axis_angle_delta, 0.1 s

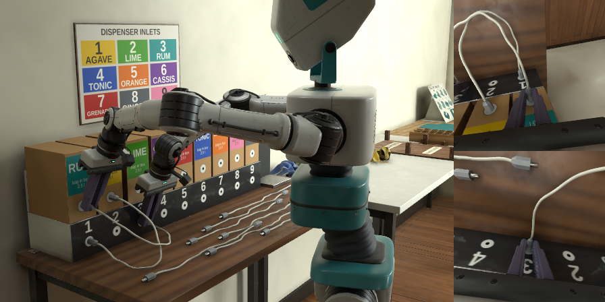R 584 -3 903, 36 -14 -92, 34 94 -1, 16. L 650 200 1008, 42 -7 -90, 34 94 9, 16. Base. Camera -105 1463 1451, 28 -94 -21, -96 -28 -1

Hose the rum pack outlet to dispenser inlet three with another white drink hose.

right position: 0.2 0.0 -0.2; rotation: 0.78 -0.27 0.56 0.2; gripper: 0.0
left position: 0.8 -0.3 0.0; rotation: -0.11 -0.98 -0.13 0.4; gripper: 0.0
base: 0.0 0.0 0.0
